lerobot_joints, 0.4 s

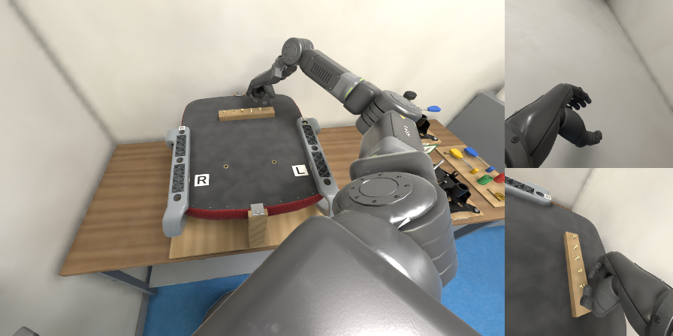R joints 51 71 -38 74 89 -66 -25, 506 -520 293, 1 0 -100, 94 33 1, 6, tips 18 31 106, 18 62 108, 6 43 74, -10 40 66, -22 39 59. L joints -15 27 -1 131 -61 -23 96, 446 277 352, 95 -8 -29, -30 -23 -93, 60, tips 15 -9 124, 21 -84 125, 4 -84 125, -13 -85 121, -28 -87 109. Torso joints 361. Base. Head -43 50. Camera 49 -54 709, 47 -44 -77, -68 -73 0
{"right_j1.pos": 51.1, "right_j2.pos": 70.7, "right_j3.pos": -37.6, "right_j4.pos": 74.1, "right_j5.pos": 88.9, "right_j6.pos": -65.9, "right_j7.pos": -24.8, "right_grip.pos": 7, "right_thumb_x.pos": 17.5, "right_thumb_y.pos": 31.4, "right_thumb_z.pos": 106.1, "right_index_x.pos": 17.7, "right_index_y.pos": 62.4, "right_index_z.pos": 108.2, "right_middle_x.pos": 6.5, "right_middle_y.pos": 43.3, "right_middle_z.pos": 74.0, "right_ring_x.pos": -10.2, "right_ring_y.pos": 40.1, "right_ring_z.pos": 66.2, "right_little_x.pos": -21.6, "right_little_y.pos": 39.0, "right_little_z.pos": 59.1, "left_j1.pos": -14.8, "left_j2.pos": 26.8, "left_j3.pos": -1.1, "left_j4.pos": 131.1, "left_j5.pos": -61.3, "left_j6.pos": -22.6, "left_j7.pos": 95.6, "left_grip.pos": 63, "left_thumb_x.pos": 15.0, "left_thumb_y.pos": -8.8, "left_thumb_z.pos": 124.0, "left_index_x.pos": 21.2, "left_index_y.pos": -84.3, "left_index_z.pos": 125.0, "left_middle_x.pos": 4.1, "left_middle_y.pos": -83.9, "left_middle_z.pos": 125.3, "left_ring_x.pos": -12.8, "left_ring_y.pos": -85.0, "left_ring_z.pos": 121.4, "left_little_x.pos": -27.8, "left_little_y.pos": -86.5, "left_little_z.pos": 109.2, "t1.pos": 361.1, "forward.pos": 0.0, "left.pos": 0.0, "turn_left.pos": 0.0, "pan.pos": -42.9, "tilt.pos": 50.0}

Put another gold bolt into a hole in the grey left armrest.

{"right_j1.pos": 43.2, "right_j2.pos": 75.0, "right_j3.pos": -36.9, "right_j4.pos": 80.9, "right_j5.pos": 89.1, "right_j6.pos": -53.8, "right_j7.pos": -24.8, "right_grip.pos": 7, "right_thumb_x.pos": 17.6, "right_thumb_y.pos": 31.5, "right_thumb_z.pos": 106.2, "right_index_x.pos": 17.6, "right_index_y.pos": 62.2, "right_index_z.pos": 108.1, "right_middle_x.pos": 6.4, "right_middle_y.pos": 43.6, "right_middle_z.pos": 73.9, "right_ring_x.pos": -10.3, "right_ring_y.pos": 39.8, "right_ring_z.pos": 65.5, "right_little_x.pos": -21.0, "right_little_y.pos": 39.2, "right_little_z.pos": 58.7, "left_j1.pos": -14.8, "left_j2.pos": 26.8, "left_j3.pos": -1.1, "left_j4.pos": 131.0, "left_j5.pos": -61.2, "left_j6.pos": -22.6, "left_j7.pos": 95.5, "left_grip.pos": 63, "left_thumb_x.pos": 15.8, "left_thumb_y.pos": -9.6, "left_thumb_z.pos": 124.0, "left_index_x.pos": 21.2, "left_index_y.pos": -84.4, "left_index_z.pos": 125.0, "left_middle_x.pos": 4.1, "left_middle_y.pos": -84.7, "left_middle_z.pos": 124.8, "left_ring_x.pos": -12.8, "left_ring_y.pos": -85.1, "left_ring_z.pos": 121.4, "left_little_x.pos": -27.8, "left_little_y.pos": -86.5, "left_little_z.pos": 109.2, "t1.pos": 361.1, "forward.pos": 0.0, "left.pos": 0.0, "turn_left.pos": 0.0, "pan.pos": -42.9, "tilt.pos": 50.0}
